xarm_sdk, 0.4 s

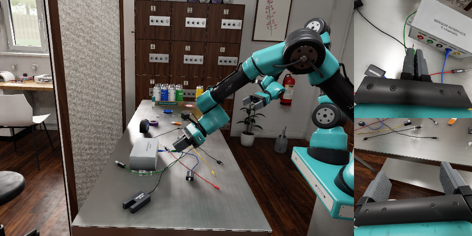R 382 -357 162, 80 46 -38, 50 -87 1, 94. L 734 175 94, 75 29 -60, 38 -92 3, 4. Camera 639 1025 479, 11 -95 -30, -99 -13 4
right.set_servo_cartesian([381.9, -357.3, 162.1, 179.1, -67.5, 30.8])
right.set_gripper_position(850)
left.set_servo_cartesian([733.9, 174.6, 94.2, 177.0, -53.3, 24.7])
left.set_gripper_position(32)

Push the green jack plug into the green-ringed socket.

left.set_servo_cartesian([759.9, 146.9, 59.7, 179.4, -52.0, 9.4])
left.set_gripper_position(3)
